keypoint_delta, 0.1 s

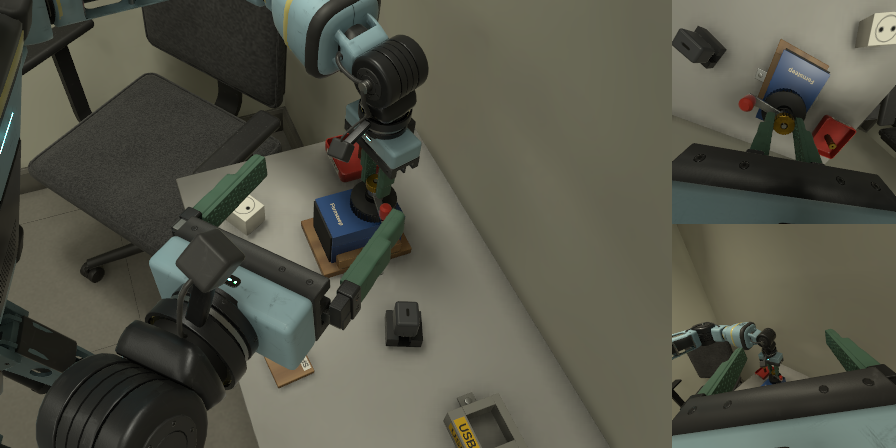R 3 388 302, 52 7 85, 85 -12 -51, 110. L 89 745 618, 1 100 0, -55 1 83, 27. Base. Camera 884, 3 81 59, 100 -4 0

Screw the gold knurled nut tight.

R500500500 L500500500518500492482500505 B500500500
